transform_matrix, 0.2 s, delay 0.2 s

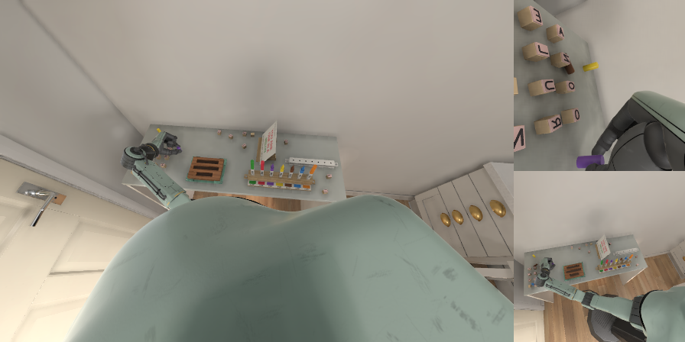R 741 25 48, -1 -58 -81, 98 -17 11, 0, tips 20 42 148, 21 70 150, 8 52 82, -13 48 73. Base. Head -33 62. Camera 84 -35 775, 39 -25 -88, -54 -84 0
matrix: 0.203 0.979 -0.013 0.741 0.795 -0.173 -0.581 0.025 -0.571 0.107 -0.814 0.048; gripper: 0.000; thumb: 0.020 0.042 0.148; index: 0.021 0.070 0.150; middle: 0.008 0.052 0.082; ring: -0.013 0.048 0.073
base: 0.000 0.000 0.000
head: -0.576 1.084

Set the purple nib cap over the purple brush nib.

matrix: 0.289 0.954 -0.084 0.689 0.767 -0.283 -0.576 -0.017 -0.573 0.102 -0.813 0.124; thumb: 0.021 0.053 0.145; index: 0.023 0.059 0.146; middle: 0.008 0.053 0.077; ring: -0.013 0.050 0.069
